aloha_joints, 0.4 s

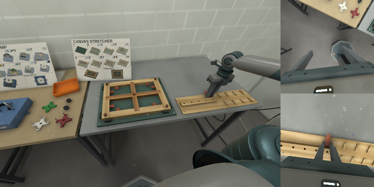R joints 89 95 -101 101 88 -79 21, 394 -668 22, 0 0 -100, -25 -97 0, 21. L joints 118 82 -79 130 -60 116 -109, 341 432 302, 0 0 -100, 28 -96 0, 128. Torso joints 697. Base. Head -25 46. Camera 126 -35 565, 63 -29 -72, -42 -91 0
[2.054, 1.440, -1.381, 2.271, -1.049, 2.017, -1.899, 1.00, 1.559, 1.666, -1.758, 1.764, 1.534, -1.377, 0.358, 0.17, 0.697, 0.000, 0.000, 0.000, -0.435, 0.801]

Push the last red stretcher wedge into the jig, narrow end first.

[2.053, 1.439, -1.382, 2.270, -1.050, 2.016, -1.899, 1.00, 1.593, 1.645, -1.659, 1.849, 1.595, -1.487, 0.662, 0.15, 0.697, 0.000, 0.000, -0.001, -0.435, 0.802]
